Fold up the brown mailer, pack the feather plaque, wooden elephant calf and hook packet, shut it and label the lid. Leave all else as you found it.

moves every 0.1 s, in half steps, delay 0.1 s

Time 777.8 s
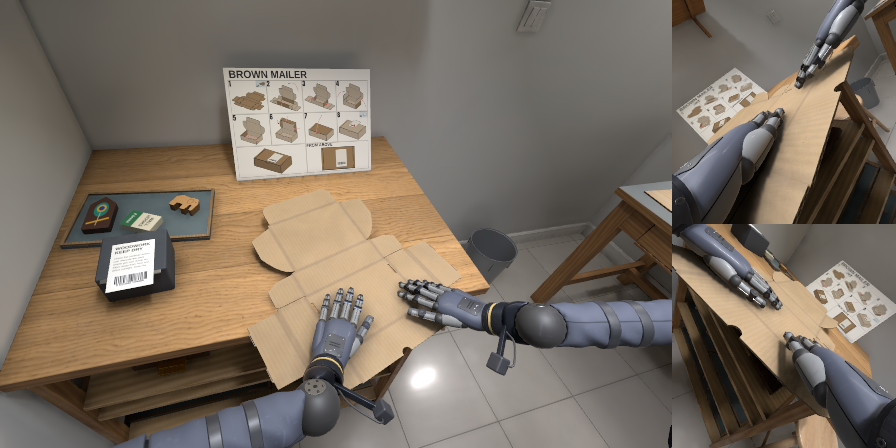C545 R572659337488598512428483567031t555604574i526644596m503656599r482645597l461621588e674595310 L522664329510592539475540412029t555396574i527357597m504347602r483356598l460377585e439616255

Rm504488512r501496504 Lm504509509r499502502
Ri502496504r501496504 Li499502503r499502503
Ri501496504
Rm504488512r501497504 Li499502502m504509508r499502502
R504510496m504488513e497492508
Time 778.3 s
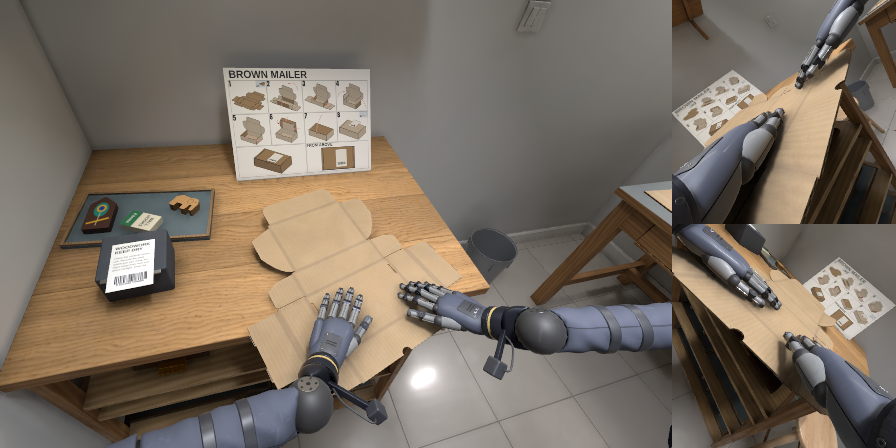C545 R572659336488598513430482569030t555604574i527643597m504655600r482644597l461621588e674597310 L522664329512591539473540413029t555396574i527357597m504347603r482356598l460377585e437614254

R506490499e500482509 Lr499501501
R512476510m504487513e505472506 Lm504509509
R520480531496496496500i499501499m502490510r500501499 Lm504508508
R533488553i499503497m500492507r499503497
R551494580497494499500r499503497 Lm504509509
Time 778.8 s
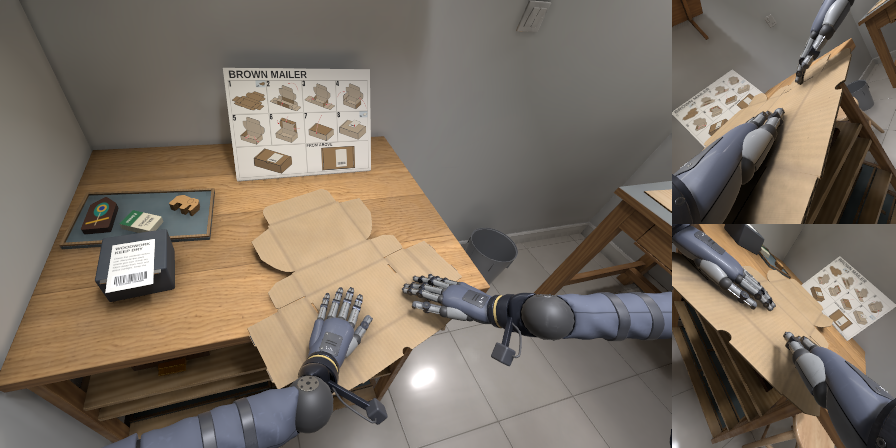C545 R575655340490599511428485568023t555604574i528641599m509644612r483643600l461621588e675591310 L522664329512592538473540413029t555396574i527357597m504347602r482355598l460377585e437614255

R560498595497492499500m498499501
R558500594499494498500m498501499
R547504577500496500500m497503497l500499500 Li499502503
R527514545m497505496 Lm504510510
R511526517m498508492 L500512500r500501501
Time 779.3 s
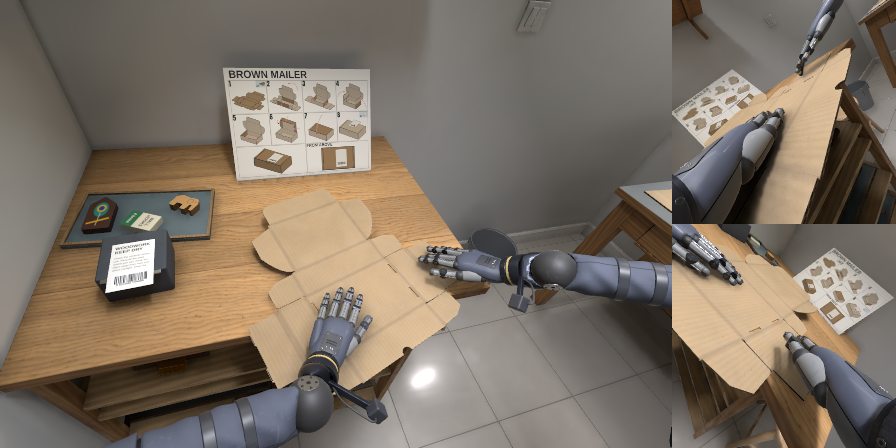C545 R589654362489599509425486564024t555604574i527643597m506644612r482645598l461620589e679582308 L522664329512592538473540413029t555396574i527357597m504347602r482355598l460377585e437614255

R503536505m498505495l499504495 L500502500i499502502
R501536497499502498500m498502498 L500496500490500503500i499501501m504509509
R504526485496508497500m498501498 L504498500492496502500e503494521
R506518468496514496500m498499501 L509504500494492501500i500499499m503507507r500499499
R506516453496522496500 L509506500495492503500i501499499m503506506
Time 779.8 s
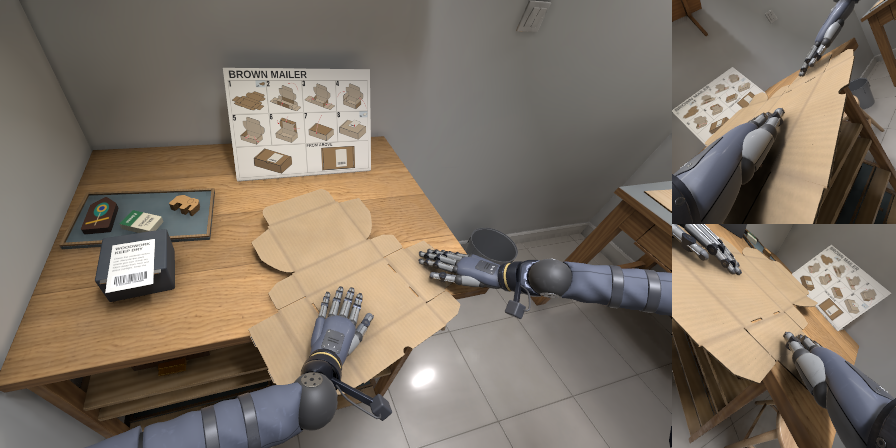C545 R590660360488599512428484568032t555604574i526646594m504658596r482647595l461620588e680585306 L522663329510592537476538411028t555396574i526358598m507350605r482356598l460377585e438613257

R507512441496526496500m499497503r501497503 L511506499495490503500i501499499m501505505
R505510437494526496500i501497504m500496505 L511506499495490503500m500504504
R500510442494526496500i502496505r502496504 L509506500496490500500m499503504
R498510452496522497500m500495506 L507506501496490500500m499503503
R499510462496516497500i502495506m500495507 L507506501496492502500m498504504
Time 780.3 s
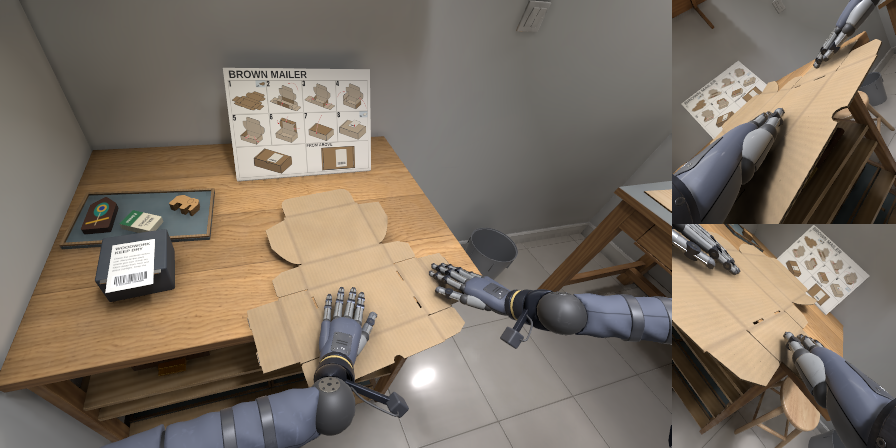C545 R590660347491599514446483583033t555604574i526646594m504658596r482647594l461621588e682588302 L525663328507593537484537409029t555396574i527357597m508348604r482355597l460377585e442618259

R500510478m500494507 L504504500496494502500m497504504
Ri501495506m500494508 Lm497503503
Ri501494506m500490511r500497504
Rm500490512r500496504 Lm497502502
R501510493i502494507m500491511r500496505
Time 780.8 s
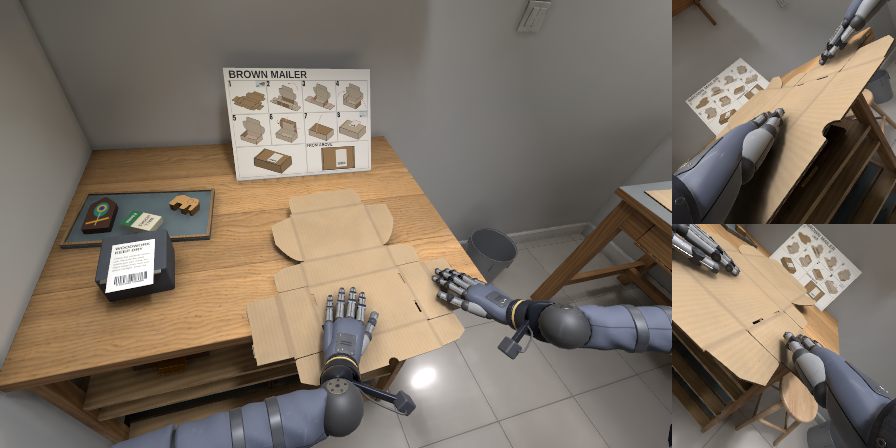C545 R590660345492598515449483584031t555604574i526645595m504657598r482646595l461621588e682589301 L526663328505593537486537408029t555396574i527357597m506348604r482355597l460377585e444619260

R500512491492502497500m500491511r501496505 L497504504497502499500m497502502
R501512488492504497500i502494506m500490511r501496505 L495504507497504499500m497502502
R500512487492506497500m500489512 L494504510497506499500m497502502
R500514487492508497500i501494506m500489512r500496505 L492502511498506501500
R500514487m500489511 L493502508498504501500
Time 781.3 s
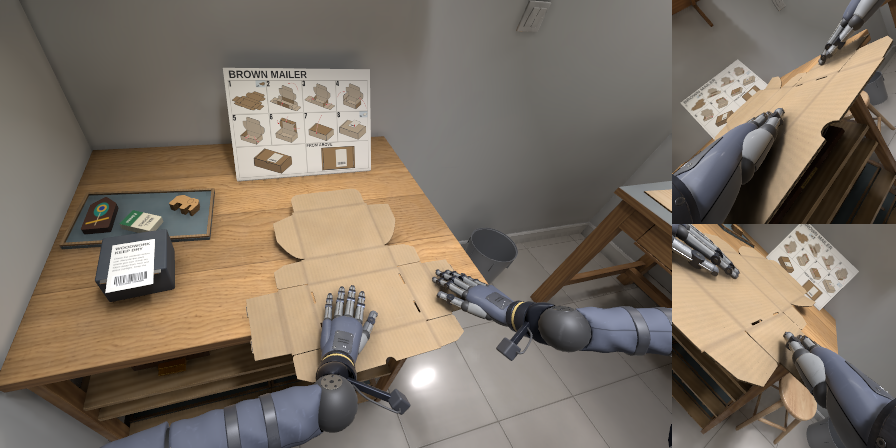C545 R590659344491598516452482586030t555604574i527643597m505655600r483645597l461621588e681590302 L524663330507593536482537409029t555396574i527357597m504347602r482355597l460377585e442617259

R503514487491504495500m500489512 L498500505
Rm500488512r500497503 L505492497497494499500
R502516490m500489511r500496504 L510488488497488499500
R503516492492502497500r500497503 L506494486m500500501
R505508491m500488512 L501504488m502498498
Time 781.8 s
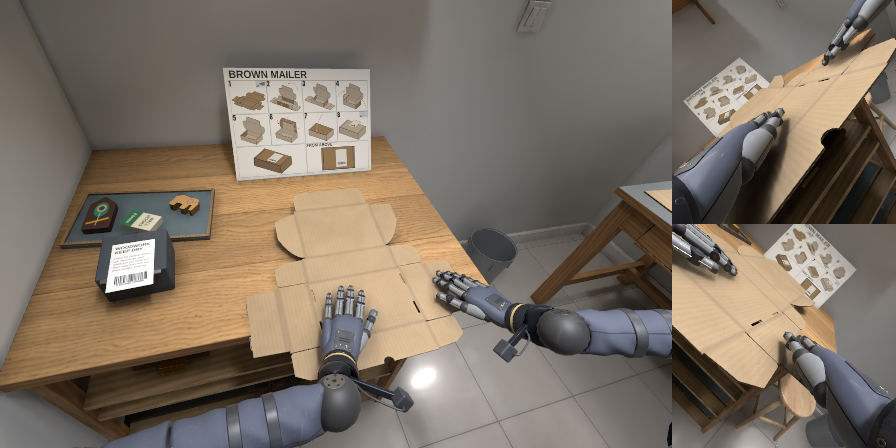C545 R589659343492598516454482587029t555604574i527643598m505655600r483644598l460621588e681591302 L525662328506593536486536408029t555396574i527357597m502349604r482355597l460377585e443619259

R504484494i500496505 L499522494
R504466503492500497500m499488512 L499530498e504506498
R502468513495494498500i500501500r500501499e504472504 L500522500i500499499m500500499
R503478530498486501500i500504496m499500500r500503497 Li500501501
R511492564502472504500m500507493 Lm501504504
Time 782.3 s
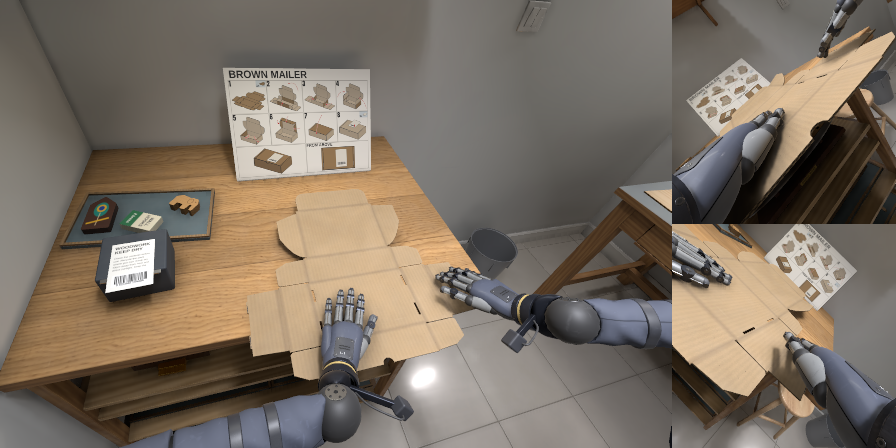C545 R590653346492599513449485585023t555604574i527641600m504643612r483643599l460621588e682585302 L525665327506592538487539409031t555396574i527355595m504345600r482354596l460377585e443619258

R516500581505462506500i499503496m501509491 Li500502502m501502501r501502503
R516500573505468506500i499502497m501507492l500499500 Lm501505504
R512502556504476504500m500504496 Li500502502m501502501r501502502
R510502547504478504500m500502498 Li500503503m501505504
R509502545504478504500i501502497l499504495 Lm501503501
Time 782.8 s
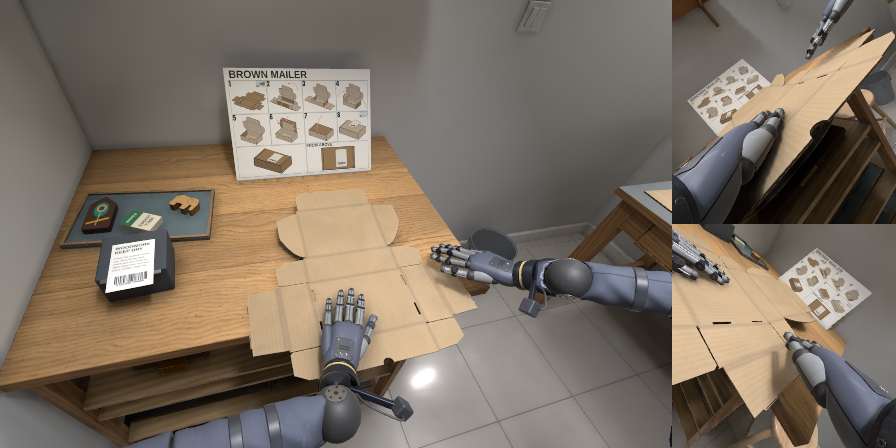C545 R593653363484598514428479566028t555604574i526642599m504653602r483645598l461618591e683581303 L525665328506592539487539409031t555396574i527356595m504345601r482354596l460377585e443620258

R509502545504480504500 Lm501505503r500503503
R507504541504482503500e486486527 Lm501503500
R505504538504484503500e487490524 L499512498m501502499r500504504l500500499
R504504536504484503500e486506520 Lm501502501
R503506532501484502500e487516515
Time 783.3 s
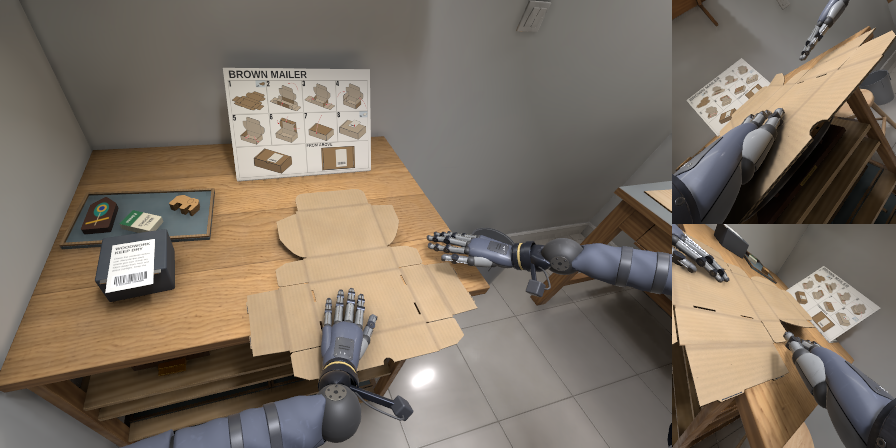C545 R595653373478597514420474554028t555604574i527641600m504653602r483645598l461620589e680579308 L525665328506592538487539409031t555396574i527355594m505346597r482354595l460377585e443620258

R502506535502484504500e485530514 Li501503504m500502503l500501501
R494516552503478505500 Lm500502504l500500501
R485528574504468507500 Li501504505r501504505
R475530579504466507500 Li500505506m500503505
R471528572504470507500 Lr501505506
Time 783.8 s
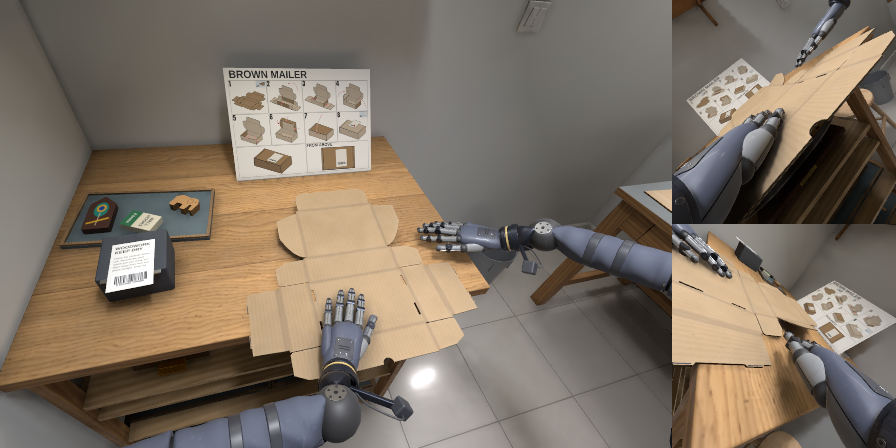C545 R591658390470595509410468531028t555604574i527641600m504653602r483645598l461620589e668593318 L525665328506592538487539409031t555396574i527355595m505345598r482354595l460377585e443620258

R466522557504476504500 Li500506506m500503505
R460516540503482501500 Li500506506m500503505r501505506
R449508527502488499500 Lm500504505r501505506
R440504518500492500500e449504532 Li501506507m500504505r501505506
R436504511500494500500 Lm500505506r501505506
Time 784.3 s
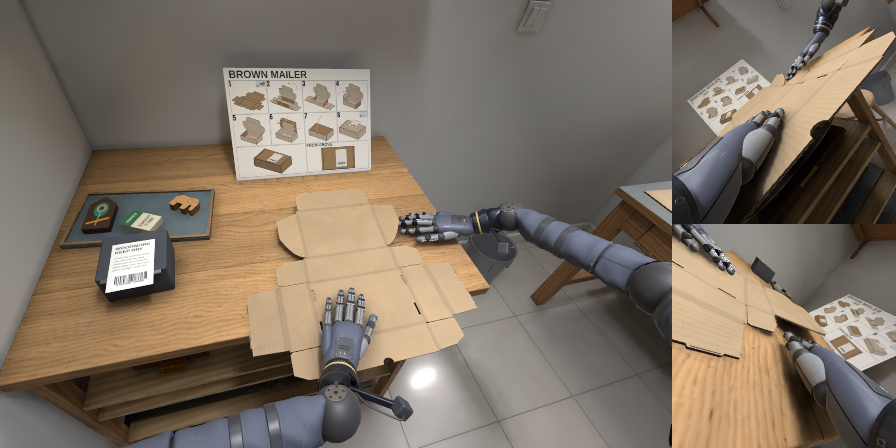C545 R578662400466594505407466515028t555604574i527641600m504653602r483645598l461620589e649601329 L525664328506592539487539409030t555396574i527356596m505346600r482355597l460377585e443620258

R435502508
R453500503
Li500505506
R498500501500500500500 Lr500504504
hold
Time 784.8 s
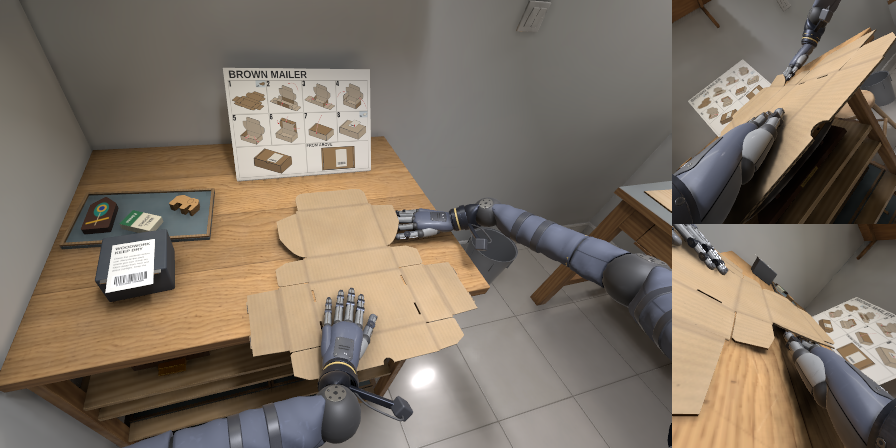C545 R569662400466594505407466514028t555604574i527641600m504653602r483645598l461620589e643601332 L525664328506592539487540409030t555396574i527356597m505346601r482355598l460377585e443620258

R500500500500498500500 Li500506506m499505506
R501484502498488501500 Li500507507r501505505
R504460503497476504500 Li500506506m499505505
R508438498492468502500 Li501505505m500503504
R512426488487466495500 Lm500504504
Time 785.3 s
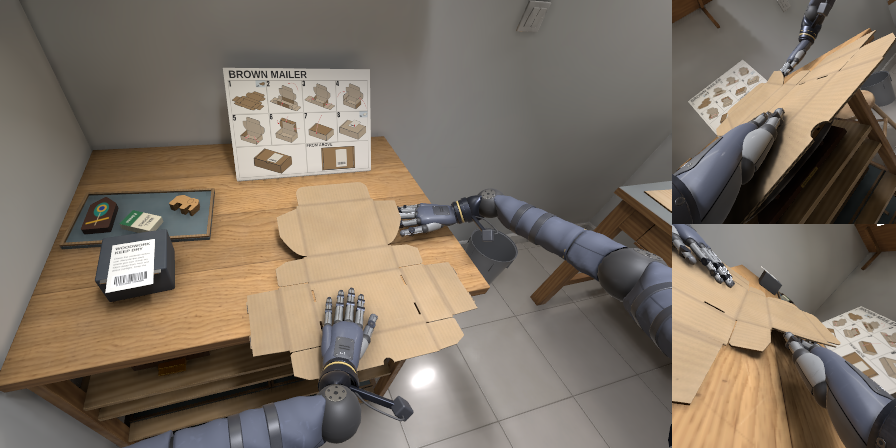C545 R569656400465594499407465503028t555604574i527641600m504653602r483645598l461620589e641600334 L525664328506592539487540409029t555396574i527357598m504346602r482356598l460377585e443620258

R515420477485470492500i500503497e489446523
R517422467483474488500 Li500505505m499506506
R519430457480476487500i501504495 Lm499505505r501504505
R519440448480476487500i502504495
R520452441478480486500 Li500504504r501504504
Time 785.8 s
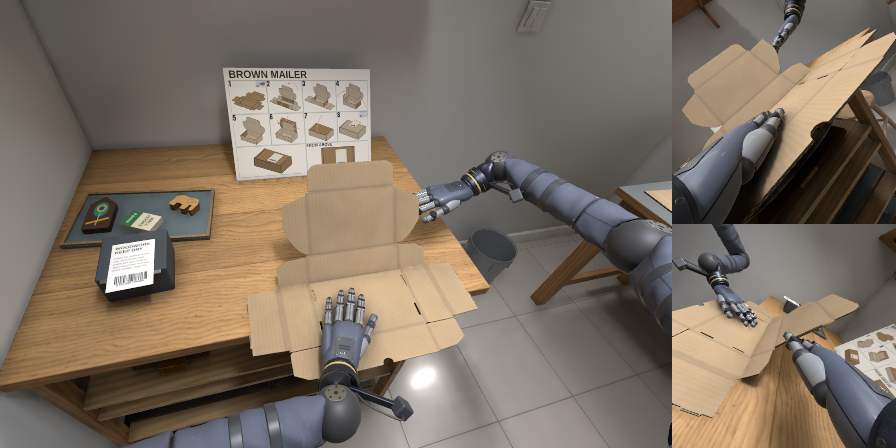C545 R575636390477595477405473483028t555604574i524640601m504653602r483645598l460620588e638588339 L525664328506592539486540409030t555396574i527357597m504346601r482355598l460377585e443620258

R522464436475482486500i504503495 Lr501504504
R521476434475484486500i504503495
R519486435478488486500i505504494e525488492
R515494444480492487500 Lm500505506
R513498454482494491500i504502497 Li500504505
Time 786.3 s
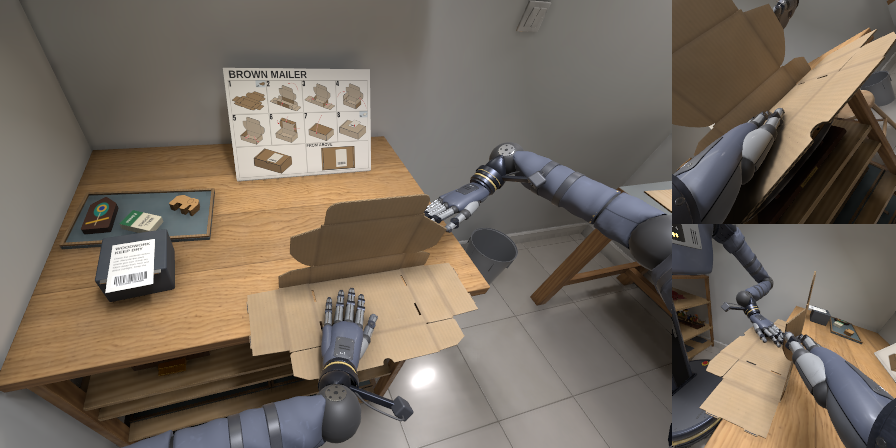C545 R581628372495589455405482475030t555604574i526645594m504653602r483645598l460620588e645583337 L525664328506592539486540409030t555396574i527357597m504346601r482355597l460377585e443620258

R509506460485496492500i504503496 Lm499506506
R507510461488496493500i503502498
R507516461488496495500i502501499
R505522464489498496500i501499501
R496524473i500499501 Lm500506507
